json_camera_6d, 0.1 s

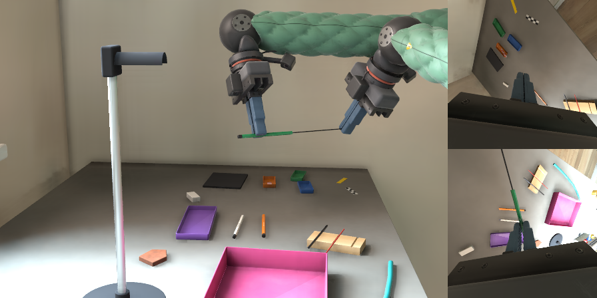R 67 -36 1122, 16 96 -24, 29 -27 -92, 6. L 249 -45 1177, -36 72 59, 29 69 -67, 0. Camera 394, 0 -97 -22
{"right": {"position": [0.067, -0.036, 1.122], "rotation": [0.944, -0.076, 0.321, 0.290, -0.275, -0.917], "gripper": 0.006}, "left": {"position": [0.249, -0.045, 1.177], "rotation": [0.886, 0.073, 0.458, 0.288, 0.687, -0.667], "gripper": 0.000}}

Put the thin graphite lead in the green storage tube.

{"right": {"position": [0.067, -0.036, 1.122], "rotation": [0.944, -0.076, 0.321, 0.290, -0.275, -0.917], "gripper": 0.000}, "left": {"position": [0.247, -0.045, 1.178], "rotation": [0.886, 0.073, 0.458, 0.288, 0.687, -0.667], "gripper": 0.000}}
